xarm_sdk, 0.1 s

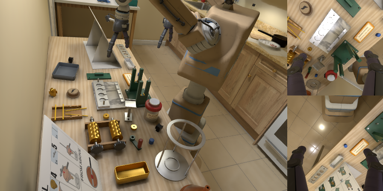R 280 -40 245, 0 0 -100, 0 100 0, 126, tips 0 -74 146, 0 74 147. L 365 297 264, 0 0 -100, 4 -100 0, 126, tips 0 74 146, 0 -74 147. Base. Camera -140 1016 671, 33 -73 -59, -83 -52 18
right.set_servo_cartesian([280.0, -40.0, 245.1, -179.9, -0.2, 180.0])
right.set_gripper_position(850)
right.move_thumb(0.0, -74.4, 146.1)
right.move_index(0.0, 73.6, 146.7)
left.set_servo_cartesian([364.6, 297.4, 264.1, 179.9, 0.2, 2.5])
left.set_gripper_position(850)
left.move_thumb(0.0, 74.1, 146.1)
left.move_index(0.0, -73.6, 146.6)
base.move(0.0, 0.0, 0.0)

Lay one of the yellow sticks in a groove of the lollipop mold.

right.set_servo_cartesian([280.2, -39.9, 245.0, -179.9, -0.1, 180.0])
left.set_servo_cartesian([365.8, 304.6, 222.6, 179.2, 0.0, 16.5])
left.set_gripper_position(728)
left.move_thumb(0.0, 62.6, 146.0)
left.move_index(0.0, -62.0, 146.6)
base.move(0.1, 0.0, 0.0)
